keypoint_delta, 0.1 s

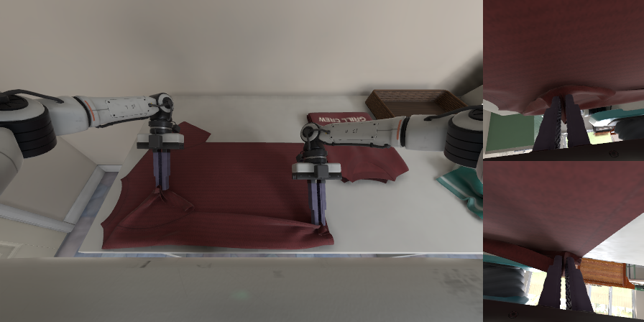R 222 481 127, -1 47 -88, 100 1 0, 7. L -255 471 233, 0 62 -79, 100 0 -1, 9. Base. Head 0 55. Camera 1314, 0 82 57, 100 0 0

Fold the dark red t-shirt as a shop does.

R500500500496500500505500500 L500500501504500500495500500
